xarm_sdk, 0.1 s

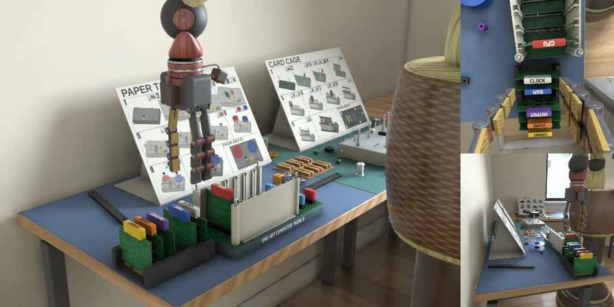R 453 391 180, 0 1 -100, -99 14 0, 66. Base. Camera -224 1118 538, 59 -74 -32, -79 -62 -1
arm.set_servo_cartesian([452.6, 391.2, 179.8, -180.0, 0.6, -98.0])
arm.set_gripper_position(422)
base.move(0.0, 0.0, 0.0)

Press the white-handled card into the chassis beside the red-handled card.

arm.set_servo_cartesian([452.5, 392.6, 163.7, -180.1, 0.5, -98.0])
base.move(-0.1, -0.1, 0.0)
